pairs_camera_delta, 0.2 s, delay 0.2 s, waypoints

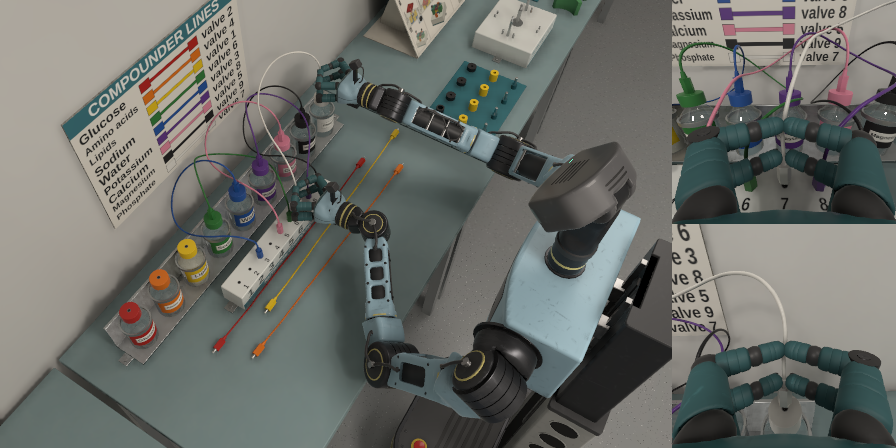R -49 -373 1554, -85 -42 32, 53 -69 49, 0, tips 19 -6 109, 19 7 109, -19 9 108, -19 -9 109. L -102 -81 1453, -85 -41 32, 52 -69 50, 0, tips 19 6 109, 19 -7 109, -19 -9 109, -19 9 109. Base. Camera 1281, 1 -56 -83

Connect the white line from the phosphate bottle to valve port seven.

R: position x=+0 y=+8 z=+12 rotation rx=+1.0 ry=+0.0 rz=+0.0 thumb thumb_x=+0 thumb_y=+4 thumb_z=-2 index index_x=+0 index_y=-4 index_z=-3 middle middle_x=+0 middle_y=-4 middle_z=-2 ring ring_x=+0 ring_y=+4 ring_z=-3 | L: position x=+0 y=+8 z=+12 rotation rx=-0.1 ry=+0.8 rz=+0.6 thumb thumb_x=+0 thumb_y=-3 thumb_z=-2 index index_x=+0 index_y=+5 index_z=-3 middle middle_x=+0 middle_y=+5 middle_z=-3 ring ring_x=+0 ring_y=-4 ring_z=-3 | base forward=+0 left=+0 turn_left=+0.0
